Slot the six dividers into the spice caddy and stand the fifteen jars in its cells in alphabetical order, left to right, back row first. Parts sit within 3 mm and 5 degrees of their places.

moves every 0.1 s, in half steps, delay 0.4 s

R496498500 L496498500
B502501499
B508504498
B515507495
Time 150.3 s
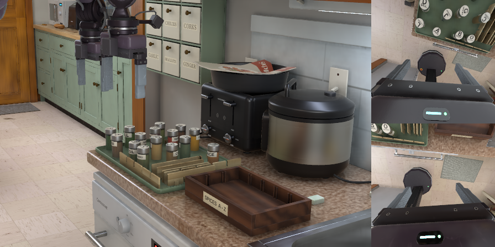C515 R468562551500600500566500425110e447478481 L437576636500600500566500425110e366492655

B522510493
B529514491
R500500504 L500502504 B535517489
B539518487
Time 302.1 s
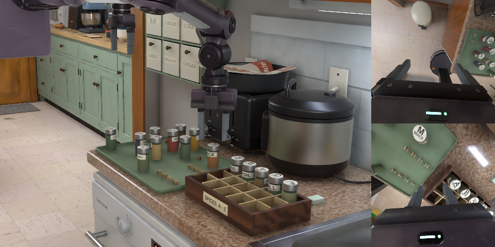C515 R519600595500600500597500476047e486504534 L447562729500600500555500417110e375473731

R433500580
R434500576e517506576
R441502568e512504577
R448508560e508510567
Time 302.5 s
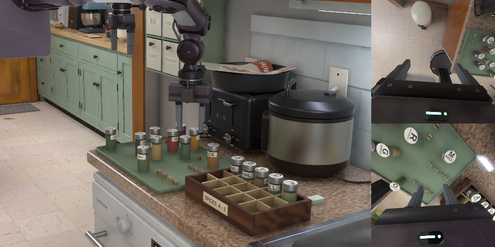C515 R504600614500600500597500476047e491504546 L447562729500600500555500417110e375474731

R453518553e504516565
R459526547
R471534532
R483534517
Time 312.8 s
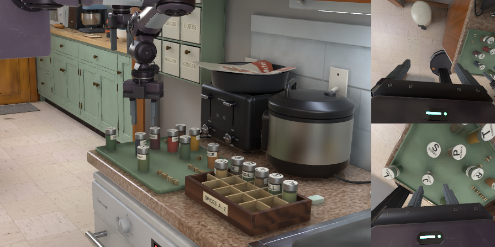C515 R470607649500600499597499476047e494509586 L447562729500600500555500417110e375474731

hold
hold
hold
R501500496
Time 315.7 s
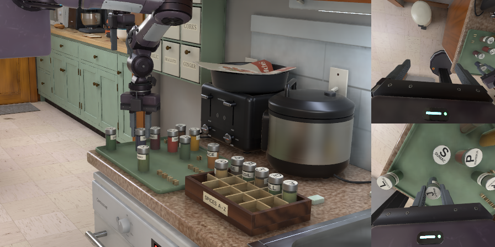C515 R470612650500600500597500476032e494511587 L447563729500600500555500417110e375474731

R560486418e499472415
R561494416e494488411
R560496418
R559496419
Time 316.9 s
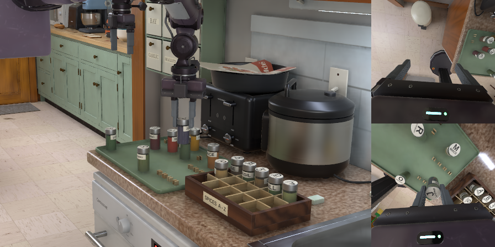C515 R503596606500600500597500476032e488499539 L447562729500600500555500417110e375473731

R553494424
R548496432
R542498443
R534502455
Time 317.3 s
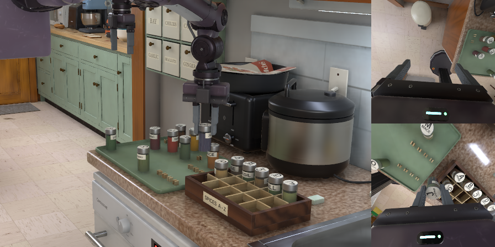C515 R517595588500600500597500476032e482501528 L447562729500600500555500417110e375474731

R522504468
R510502484
R499498496
hold
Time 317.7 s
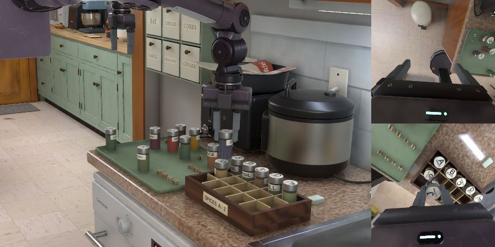C515 R530595571500600500597501476032e478502523 L447562729500600500555500417110e375474731

hold
hold
R497498501
R497498503
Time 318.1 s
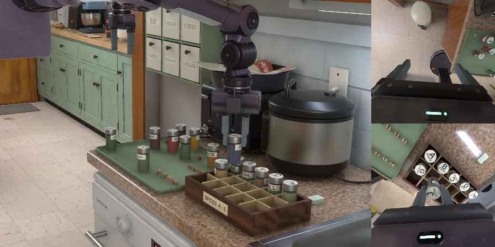C515 R532596568500600500597500476032e478502523 L447562729500600500555500417110e375474731

R494498504
hold
hold
hold
R496518501
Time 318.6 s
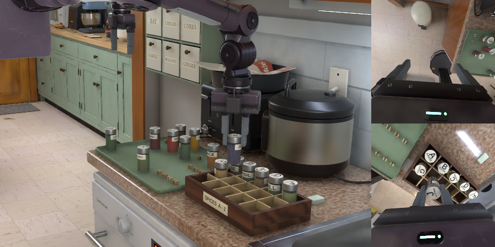C515 R532596568500600500597500476032e478502523 L447562729500600500555500417110e375474731

R496544501e513500516
R496562501
R497568501
R497558501
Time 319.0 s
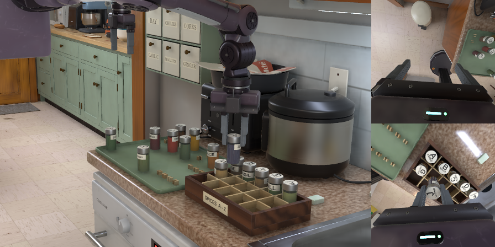C515 R532598568500600500597500476032e479503523 L447562729500600500555500417110e375474731

R496538501
R496518499
hold
R496496501
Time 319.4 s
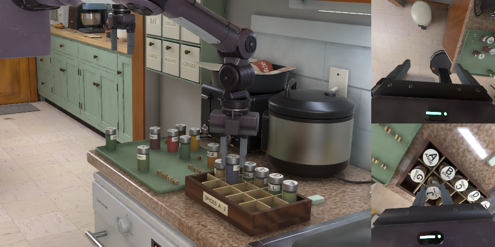C515 R532612569500600500597500476032e482505528 L447562729500600500555500417110e375473731

hold
hold
hold
R498500499
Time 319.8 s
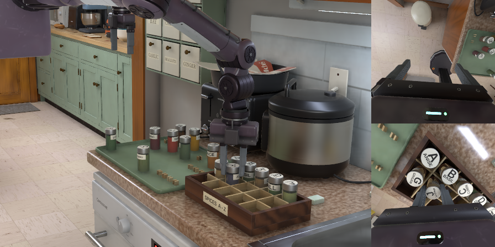C515 R532615568500600500597500476032e482506528 L447562729500600500555500417110e375473731

R498502499
R498502499
R496502499500500500510
hold
hold
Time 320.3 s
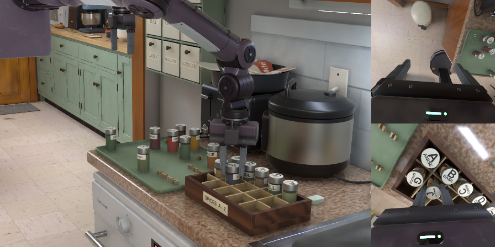C515 R532615568500600500597500476032e482506528 L447562729500600500555500417110e375473731

hold
R497498501
hold
hold
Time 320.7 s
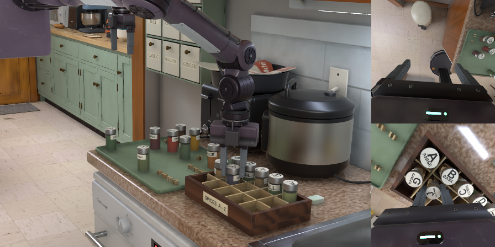C515 R532616568500600500597500476039e483506528 L447562729500600500555500417110e375473731

hold
hold
hold
R496496499
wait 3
R497474501
R495450502
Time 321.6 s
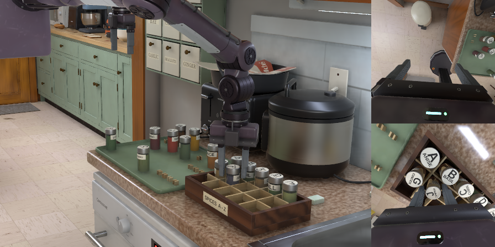C515 R532616568500600500597500476042e482506528 L447562729500600500555500417110e375473731

R484432515
R468426529500500500505
R449450552
R433480572e511490517
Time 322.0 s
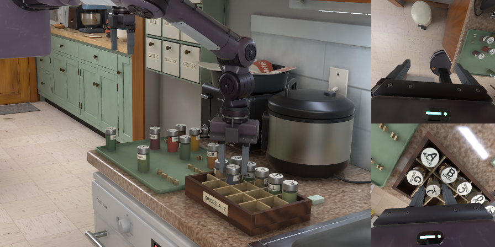C515 R532611568500600500597500476042e481505526 L447562729500600500555500417110e375473731

R426496580e519490524
R426498580e523494532
R427500578
R427498578
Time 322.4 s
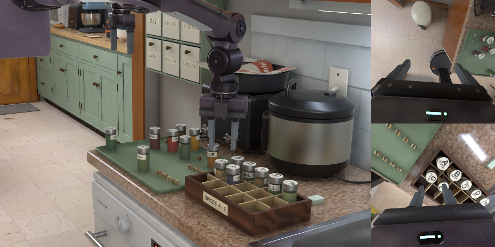C515 R524600577500600500597500476042e479503524 L447562729500600500555500417110e375473731

R425498577
R424498579
R424498579e533494572
R425500577e531494577
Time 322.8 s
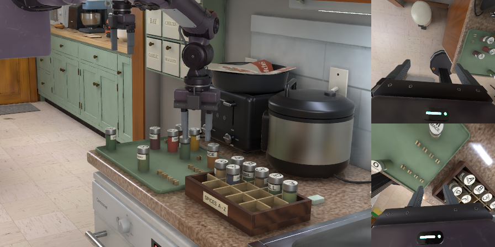C515 R508600594500600500597500476047e483502529 L447562729500600500555500417110e375474731

R427498578e528498587
R427498578
R428498576
R426500575
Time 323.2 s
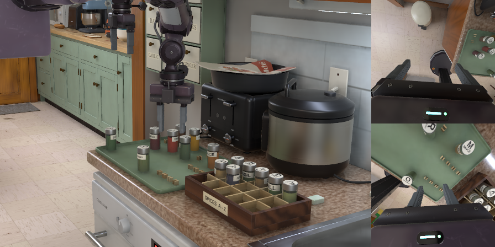C515 R490600614500600500597500476047e492501547 L447562729500600500555500417110e375473731

R428498576
R428498576e497510603
R428500576e489506605
R428500574e480504601
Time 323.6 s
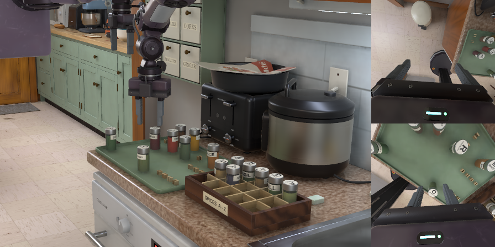C515 R476600629500600500597500476047e495502562 L447562729500600500555500417110e375473731

R436502566e475496591
R445506557e473492580
R452518549e471508568
R458528540e472522558
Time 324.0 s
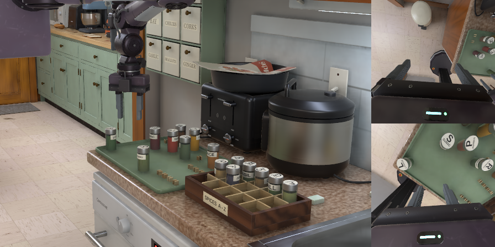C515 R460600647500600499597500476047e494504585 L447562729500600500555500417110e375473731

R470534530e477526540 Le507502498
R483532517e485522524
R492520505
hold
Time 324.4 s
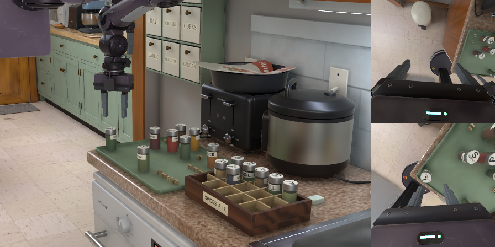C515 R448604660500600499597499476047e488504604 L447563729500600500555500417110e375473731

hold
hold
hold
hold
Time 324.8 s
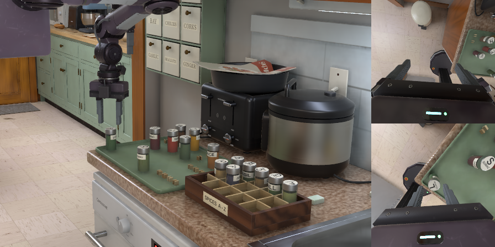C515 R445609664500600500597500476047e484509611 L447563729500600500555500417110e375473731

R501500496
R502500494
hold
R499500496
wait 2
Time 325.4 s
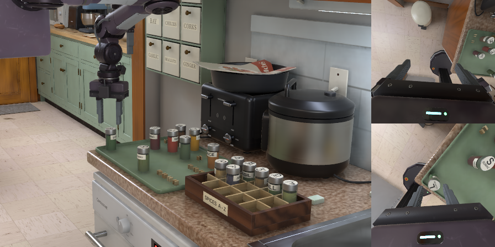C515 R445609664500600500597500476047e484509610 L447562729500600500555500417110e375473731

R499520496
R499540496
R499544496
R499536497
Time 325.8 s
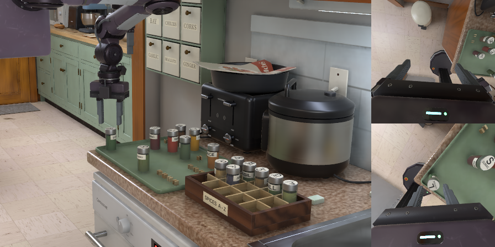C515 R445609663500600500597500476047e485509610 L447562729500600500555500417110e375473731

R499520497
hold
hold
R499498496500500500475
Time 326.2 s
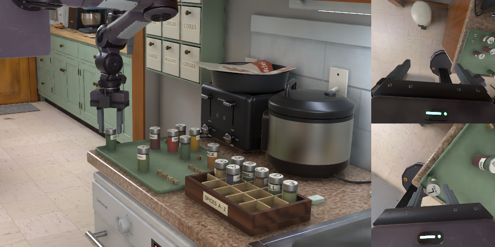C515 R445618663500600500597500476047e483514611 L447562729500600500555500417110e375473731

hold
R501498498
hold
hold
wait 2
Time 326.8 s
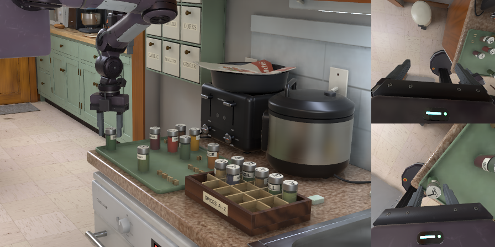C515 R445619663500600500597500476047e483515611 L447562729500600500555500417110e375473731

hold
R499476497
R499450496
R507428488e514454486
R516418478e521446471 Le507500498
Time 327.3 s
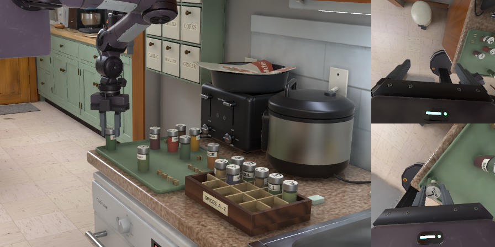C515 R445619663500600500597500476032e483515611 L447562729500600500555500417110e375473731

R535426457e531452445
R553450436e534466425
R563474425e535476409
R567488420e529484404
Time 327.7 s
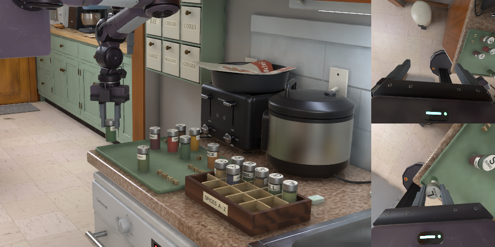C515 R446607662500600500597500476032e487506607 L447563729500600500555500417110e375473731

R567496420e520490405
R567496420e513490400
R567496420e505488398
R567496420e498488399
